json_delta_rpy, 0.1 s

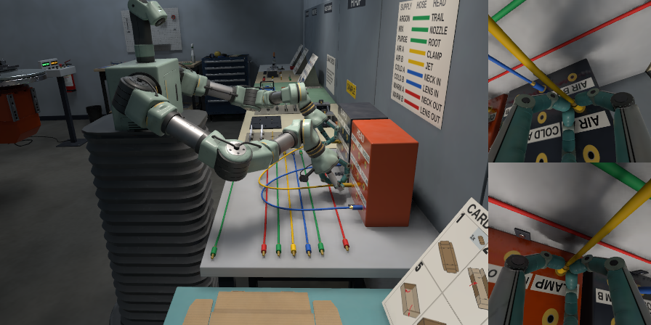R 685 -139 36, 57 7 -82, 7 99 14, 8, tips 0 -17 133, 6 5 130, -9 9 130. L 684 119 103, 56 -8 -82, -4 99 -12, 8, tips 0 17 134, 6 -4 130, -9 -8 131. Camera 464 -1283 553, -8 93 -35, 100 7 -5

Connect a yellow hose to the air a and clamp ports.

{"right": {"grip": 0.24, "thumb": {"thumb_x": 0.0, "thumb_y": -2.3, "thumb_z": 0.2}, "index": {"index_x": 3.1, "index_y": 2.1, "index_z": 0.8}, "middle": {"middle_x": -1.2, "middle_y": 0.4, "middle_z": 0.9}}, "left": {"grip": 0.23, "thumb": {"thumb_x": 0.0, "thumb_y": 1.8, "thumb_z": -0.3}, "index": {"index_x": 2.3, "index_y": -1.5, "index_z": -0.9}}}
